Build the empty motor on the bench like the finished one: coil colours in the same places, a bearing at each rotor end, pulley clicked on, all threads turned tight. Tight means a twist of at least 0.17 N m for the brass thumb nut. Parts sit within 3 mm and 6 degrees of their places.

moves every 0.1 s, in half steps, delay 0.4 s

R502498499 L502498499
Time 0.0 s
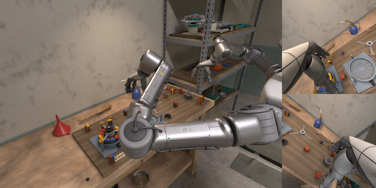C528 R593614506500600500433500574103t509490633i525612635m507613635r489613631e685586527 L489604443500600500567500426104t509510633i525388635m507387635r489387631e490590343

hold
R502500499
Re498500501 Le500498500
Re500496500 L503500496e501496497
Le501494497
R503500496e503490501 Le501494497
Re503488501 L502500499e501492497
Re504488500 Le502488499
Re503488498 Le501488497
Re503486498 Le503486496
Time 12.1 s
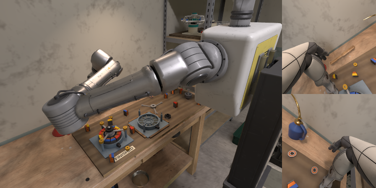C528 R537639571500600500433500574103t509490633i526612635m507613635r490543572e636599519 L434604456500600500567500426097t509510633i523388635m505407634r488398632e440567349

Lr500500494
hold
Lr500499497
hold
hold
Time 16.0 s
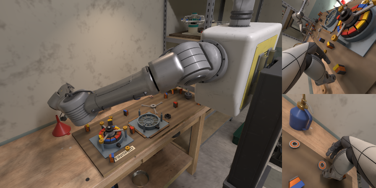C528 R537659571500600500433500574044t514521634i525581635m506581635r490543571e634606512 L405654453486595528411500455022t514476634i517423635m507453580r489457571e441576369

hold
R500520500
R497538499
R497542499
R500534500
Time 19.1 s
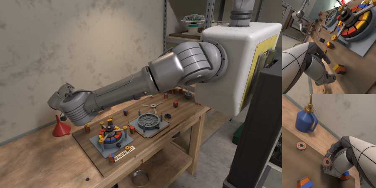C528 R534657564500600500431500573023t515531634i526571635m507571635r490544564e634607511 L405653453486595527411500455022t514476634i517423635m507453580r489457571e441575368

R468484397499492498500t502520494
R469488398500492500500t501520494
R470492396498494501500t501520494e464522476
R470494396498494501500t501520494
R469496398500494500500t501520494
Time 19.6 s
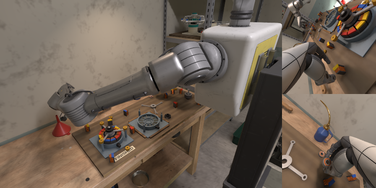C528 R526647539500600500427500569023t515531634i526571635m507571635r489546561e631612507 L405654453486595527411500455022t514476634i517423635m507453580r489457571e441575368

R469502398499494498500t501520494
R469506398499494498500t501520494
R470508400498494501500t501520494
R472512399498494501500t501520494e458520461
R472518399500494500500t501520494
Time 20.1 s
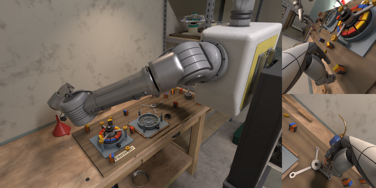C528 R517646512499600501424499565023t515531634i526571635m507571635r489547560e622619499 L405654453486595527411500455022t514476634i517423635m507453580r489457571e441575368

R471522402500492500500t501520494m500491497
R473530405t501520494
R476538415498494501500t501520494
R483540436498494501500t501520494e481510469
R490536457t501520494e489506483
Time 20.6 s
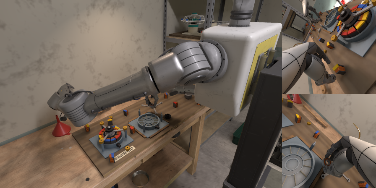C528 R508649485500600501420499560023t515531634i526571635m507571635r489547560e611626487 L405654453486595527411500455022t514476634i517423635m507453580r489457571e441575368

R497522481498498501500t501520494e495502491
R502506495t501520494
Rt501520494
Rt501520494
Rt501520494
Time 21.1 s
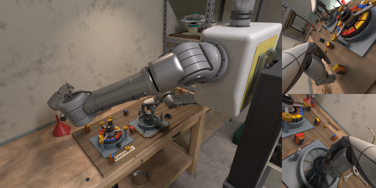C528 R502658465500600500418500557023t515531634i526571635m507571635r489547560e605630477 L405654453486595528411500455022t514476634i517423635m507453580r489457571e441575368

Rt501520494
R504498503t501520494
Rt501520494
Rt501520494
Rt501520494
Rt501520494
Rt501520494
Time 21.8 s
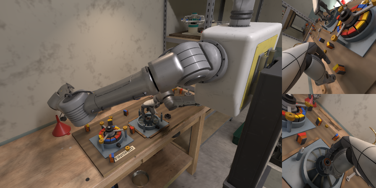C528 R501659464500600500417500556023t515531634i526571635m507571635r489547560e605630476 L405654453486595528411500455022t514476634i517423635m507453580r489457571e441575369

R503502501t501520494
R504512500503500501500t501520494
R506518499t501520494
R506516499t501520494
R503512498t501520494
R502512499t501520494
R503510501t501520494
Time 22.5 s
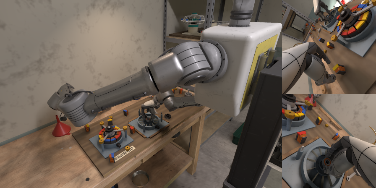C528 R502661465500600501417499556023t515531634i526571635m507571635r489547560e606630476 L405654453486595527411500455022t514476634i517423635m507453580r489457571e441575369

R504508500500500500500t501520494
Rt501520494
Rt501520494
Rt501520494
Rt500510498i499495499m500495499
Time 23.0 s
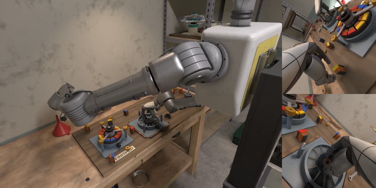C528 R502663464499600501417498556023t515531634i526570635m507570635r489547560e607630475 L405653453486595528411500455022t514476634i517423635m507453580r489457571e441575369

Rt500499500i500499500m500499500
Ri500501500m500501500
hold
R504508500t500501499i500502500m500502500
Rt500500499i500503501m500502501
Rt500499500i500504501m500503501
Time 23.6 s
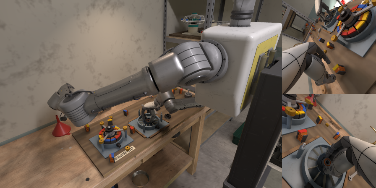C528 R502663464499600501417498556024t515530635i526570635m507570635r489547560e607630475 L405654453486595528411500455022t514476634i517423635m507453580r489457571e441575369

Ri500505501m500504501
R504496500
R503478501m501504501
R503468501i500499500
Ri500498500m500499500r500498505
R503492498i500499500r500499505
Rr500499506
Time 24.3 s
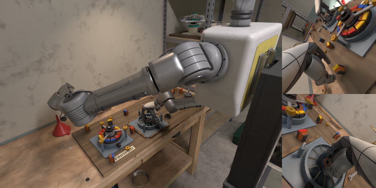C528 R502663464499600501417499556031t515527634i526575635m507574635r489547560e607630475 L405654453486595527411500455022t514476634i517423635m507453580r489457571e441575369

Rr501499506
R503500501t501504500i500498500m500497500r501498506
Rt501507500i500494500m500494500
Rt502510500i500491500m500491500
Rt501505500i500494500m500495500
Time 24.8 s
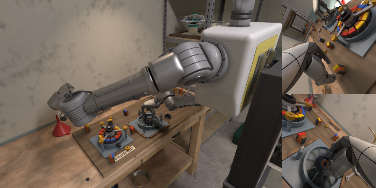C528 R502659464499600501417499556030t515527634i526574635m507574635r489545566e606630475 L405653453486595528411500455022t514476634i517423635m507453580r489457571e441575368

Rt501504500i500496500m500495500
Rt500501499i499500500m500499500
Rt501508497i499497499m500496498r500500498
Rt500501500i500498500m500498500r499500500
Rt500504500i500498500m500498500
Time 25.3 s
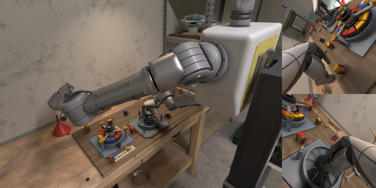C528 R502659464499600501417499556013t516536634i526565635m507566635r490543571e606630475 L405654453486595528411500455022t514476634i517423635m507453580r489457571e441575369

Rt500509498i500496499m500496499r500501498
Rt500498501i500500501m500501501r501500500
Rm500502501
hold
R500500500
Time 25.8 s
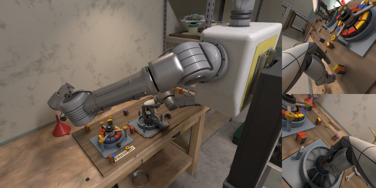C528 R502659464499600501417499556005t517541633i525562635m507562635r489543571e606630476 L405654453486595527411500455022t514476634i517423635m507453580r489457571e441575369

R500508500499500498500
R501518502e497498506
R503524501e501498506
R504530500
R505532502t500501500i501501500
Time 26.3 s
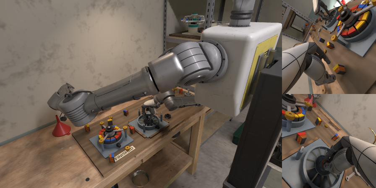C528 R502660464500600501417499556008t517538634i525563636m507563635r490543571e606630475 L405654453486595528411500455022t514476634i517423635m507453580r489457571e441575369

hold
Ri501501500
Rt500502500
hold
Rt501503499
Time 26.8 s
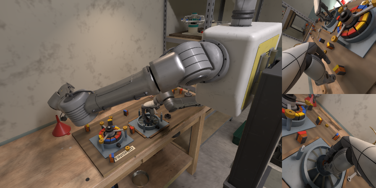C528 R501662464499600501417499556009t516537635i525562635m507563635r490543571e605630476 L405653453486595528411500455022t514476634i517423635m507453580r489457571e441575369

Ri501502500
Re504492520
R504530500i501502501e491472562
Rt501507498i499500500m500498499e479456590
Rt501508498i499499500m500497499r499500498e472446593
Rt501508498r499500497e466438587
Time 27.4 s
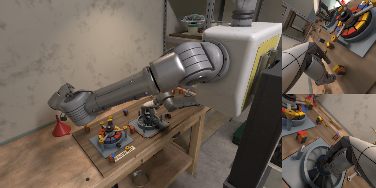C528 R501662464500600501417499556009t516537634i526562635m507563635r490543571e605630476 L405653453486595528411500455022t514476634i517423635m507453580r489457571e441576369

Rt501510498e460432581
Rt501511497i500499500r500501497e453428572
Rt501512497m500499500e448424563
Rt501513496i500498500r500501498e442420553
Rt501514496i500497500m500498499r500501498e437418544
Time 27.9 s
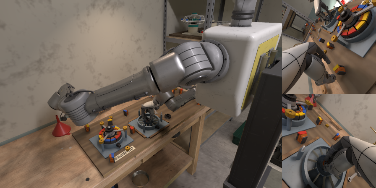C528 R501662464499600501417499556009t516535634i525561634m507560634r489543569e597617497 L405653453486595528411500455022t514476634i517423635m507453580r489457571e441576369

Rt502515496i500496500r500501498e434416534
R507522501t501515496i500497500e439424522
R508506502t500507498i500503501m500506501r500499501e462450514
R511484503t499495499i501512501m500515502r500499505e487470514
R520448512499502498500t498487500i501516501m500518502r500499506e504464523
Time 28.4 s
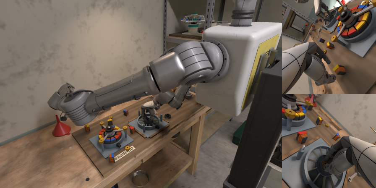C528 R501662464499600501417498556008t516536634i525561634m507558633r489545565e582596514 L405653453486595528411500455022t514476634i517423635m507453580r489457571e441575369

R537420518500504500500i500513501m500513502r500499505e519452535
R560422531500506500500m500506501e539454542
R577438540500506500500m500502500e558458548
R583454547500506500500e572462547
R586464553502506499500e582464544
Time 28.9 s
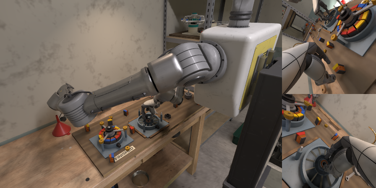C528 R502658465500600500418500557023t516532634i526571635m507571635r489544569e575582519 L404654453486595527411500454022t514476634i517423635m507453580r489457571e441576368

R590472555501506497500e592466538
R592478554499506498500e601466533
R594482553499506498500e605462529
R594486553500506500500e607460520
R587490550502506499500e602460514
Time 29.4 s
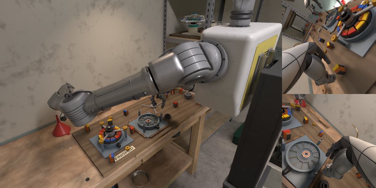C528 R521642476499600501421499561037t514524634i525578636m507577635r489543571e591571531 L405653453486595527411500455022t514476634i517423635m507453580r489457571e441575368

R581494547500506500500e560416517
R578498546500506500500e505364522
R577496549499506498500e507372512
R580498549501506497500e570432498
R587502550499506498500e629478481
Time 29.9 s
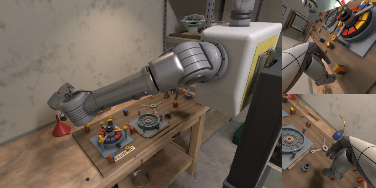C528 R545637491499600501424499565037t514524634i525578636m507577635r489543571e619562538 L405653453486595528411500455022t514476634i517423635m507453580r489457571e441575368

R595506552499506498500e654492465
R597508556500506500500e652488452
R593512556500506500500
R588514556500506500500
R585518554500508500500
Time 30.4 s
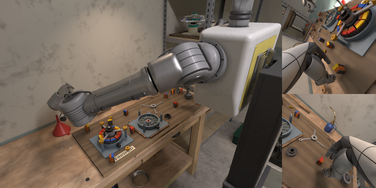C528 R565637503500600501428499569037t514524634i525578636m507577635r489543571e637540539 L404654453486595527411500455022t514476634i517423635m507453580r489457571e441575368

R585524551500508500500
R587532550500506500500
R583538547501506502500
R567542538500506500500
R547542527500504500500
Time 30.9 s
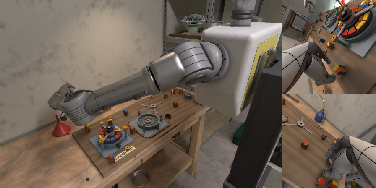C528 R590641518500600500432500573037t514524634i525578636m507577635r489543571e668533526 L405653453486595527411500455022t514476634i517423635m507453580r489457571e441575369

R527532515
hold
hold
hold
hold
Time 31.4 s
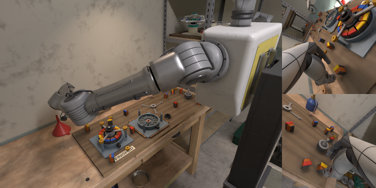C528 R609651530500600500436500577037t514524634i525578636m507577635r489543571e677531520 L405653453486595527411500455022t514476634i517423635m507453580r489457571e441575369

hold
hold
R498500497
hold
hold
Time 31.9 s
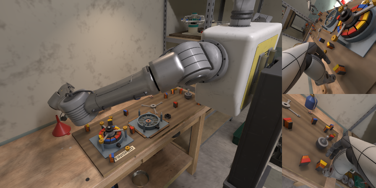C528 R610653531500600500436500577037t514524634i525578636m507577635r489543571e677532520 L405653453486595527411500455022t514476634i517423635m507453580r489457571e441575369

hold
Rt500499500i500502500
Rt499492501i499510502m499491496
Rt496480502i495522502m499474475
Rt495472499i494528499m499473459
Rt496476497i494522496m499484459
Rm500494475
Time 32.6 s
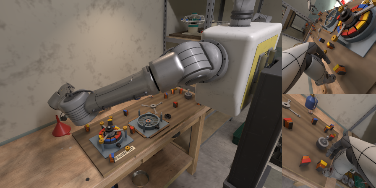C528 R610653530500600500436500577038t514524634i525578636m507577635r489543571e677532520 L405653453486595527411500455022t514476634i517423635m507453580r489457571e441575369

Ri496505498m501497490
Ri498502500m501499493
Rt500499500
hold
hold
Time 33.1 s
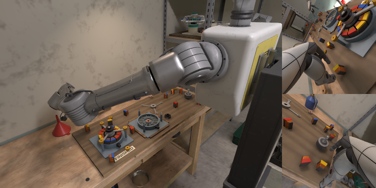C528 R610653530500600500436500577071t509492633i518610634m506548587r489543571e677532520 L405653453486595527411500455022t514476634i517423635m507453580r489457571e441575369

hold
Rt501503500i500493501
Rt501507501i500490501
Rt502509501i500489501
Rt502510500i500490500
Rt502510500i500490500
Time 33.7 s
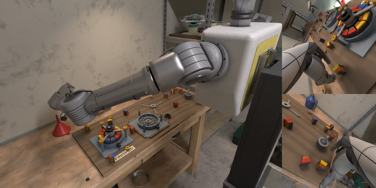C528 R610653530500600500436500577073t509490633i516612634m507547580r489543571e677532520 L405653453486595527411500455022t514476634i517423635m507453580r489457571e441575369

Rt502510500i500489500
Rt502510500i500490500
Rt502510500i500489500
Rt502510500i500489500
Rt502510500i500495500
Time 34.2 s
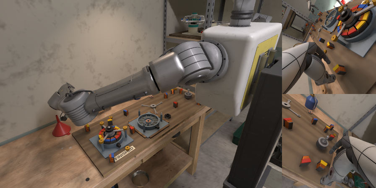C528 R610653530500600500436500577051t511504634i516595635m507547580r489543571e677532520 L405653453486595527411500455022t514476634i517423635m507453580r489457571e441575369

Rt501503500i500499500
Rt499501500i500494499m500500499
Rt500497500i500499500m500501500
Rt500501500i500499500
Rt500502500i500499500m500500501
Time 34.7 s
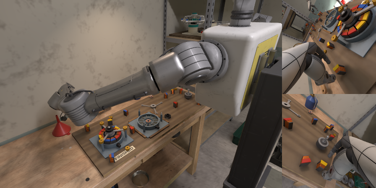C528 R610653530500600500436500577027t513519634i517579636m507547580r489543571e677532520 L405653453486595527411500455022t514476634i517423635m507453580r489457571e441575369

Rt501510498i501490498m500500498r500500498
Rt500502500i499500500m500499500r501500500
Rt500501501i499503501m500500501r500500501
R501504497500502500500
R499518498i500502500
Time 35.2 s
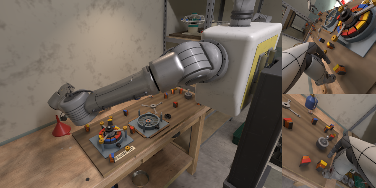C528 R610653530500600500436500577024t514521634i517576635m507547580r489543571e677532520 L405653453486595527411500455022t514476634i517423635m507453580r489457571e441575369

R498534501
R500546500
R502542499
R501524497
hold
